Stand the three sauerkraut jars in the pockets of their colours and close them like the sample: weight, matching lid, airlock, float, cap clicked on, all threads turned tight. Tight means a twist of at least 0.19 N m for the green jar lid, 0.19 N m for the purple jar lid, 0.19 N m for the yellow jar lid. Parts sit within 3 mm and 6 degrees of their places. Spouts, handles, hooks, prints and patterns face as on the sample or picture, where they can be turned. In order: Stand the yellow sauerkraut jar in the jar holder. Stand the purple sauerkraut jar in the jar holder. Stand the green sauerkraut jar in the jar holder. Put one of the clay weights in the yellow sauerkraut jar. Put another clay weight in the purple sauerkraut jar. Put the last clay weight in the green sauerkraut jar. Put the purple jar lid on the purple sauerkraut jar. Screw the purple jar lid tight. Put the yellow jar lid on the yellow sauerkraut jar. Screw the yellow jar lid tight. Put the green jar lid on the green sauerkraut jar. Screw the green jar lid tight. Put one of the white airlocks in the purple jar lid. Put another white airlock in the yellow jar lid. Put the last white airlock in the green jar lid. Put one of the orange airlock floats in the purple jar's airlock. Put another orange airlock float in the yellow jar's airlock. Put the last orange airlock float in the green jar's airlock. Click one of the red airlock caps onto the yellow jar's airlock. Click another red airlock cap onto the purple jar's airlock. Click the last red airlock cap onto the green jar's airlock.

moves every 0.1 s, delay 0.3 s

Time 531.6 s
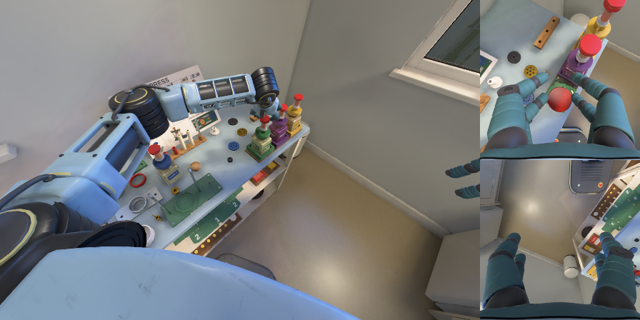C554 R600554274500600500405500531112t519434631i519566631m481566631r481434631e617523203 L524601381518582555595500468036t519526631i519475631m481474631r481526631e443556321 E518554

Lm500504498r500496499
Lm500503499r500498499
Lm500502499r500499499
L498498499m500501500r500500499
Lm500501500r500501500
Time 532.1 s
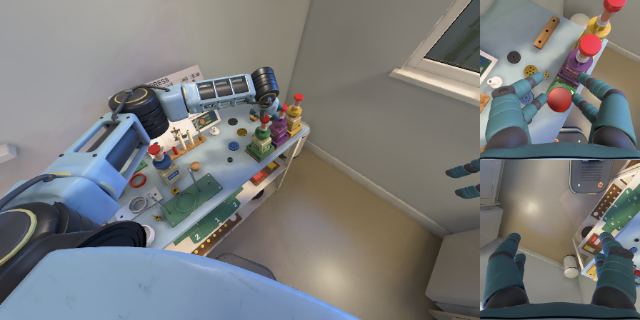C554 R600554274500600500405500531112t519434631i519566631m481566631r481434631e617523203 L524601381518582555595500468049t519533631i519468631m481473630r481526630e443556321 E518554

Lm500499500r500501501
L499499499m500498500r500502501
L499499499m500498501r500503501
Lm500496501r500504501
hold
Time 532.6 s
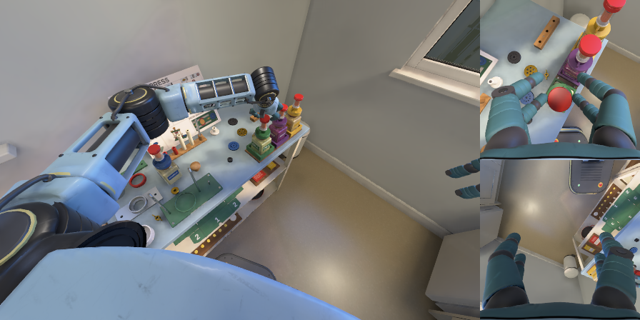C554 R600554274500600500405500531112t519434631i519566631m481566631r481434631e617523203 L524601381518582555595500468049t519533631i519468631m481472630r481528630e442556321 E518554

hold
L499493499499500500500t500499500i500501500m500499500r500501500
L499488499497500501500r500499500
L499488500494500502500t500496499i500506499m500506499r500493499
L499492500491500503500t500495500i500505500m500505500r500495500
L499497501489500504500t500495500r500496500
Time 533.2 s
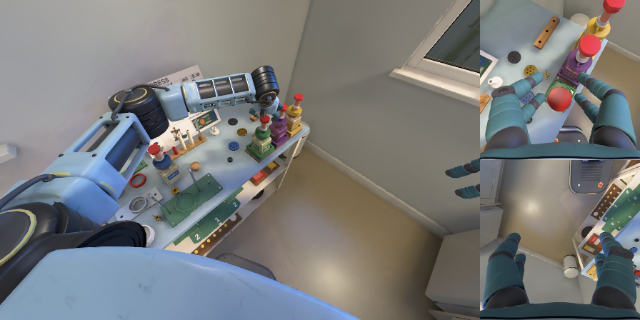C554 R600554274500600500405500531112t519434631i519566631m481566631r481434631e617523203 L524599381518582554595500468048t519532631i519468631m481468631r481532631e443555321 E518554

L498499501488500504500i500504500m500504500r500495499
L499500501489500504500t500497500i500503500m500503500r500497500
L498500500490500503500t500496499i500506499m500506499r500494499
Lt500500501i500501500m500500501r500500501
L498500499t500496499i500507499m500507499r500493499
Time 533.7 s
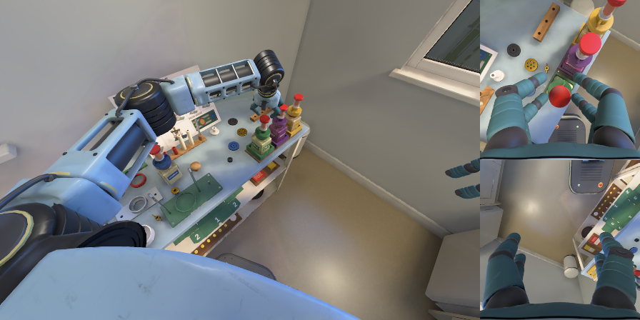C554 R600554274500600500405500531112t519434631i519566631m481566631r481434631e617523203 L524598381514590542595500468036t519526631i519474631m481474631r481525631e447553321 E518554

Lt500500501i500499501m500499501r500502501
Lt500495500i500504500m500504500r500496500
L499500499500500500500i500504501m500504501r500496501
Lt500495500r500495500
Lt500499500i500501500m500501500r500499500
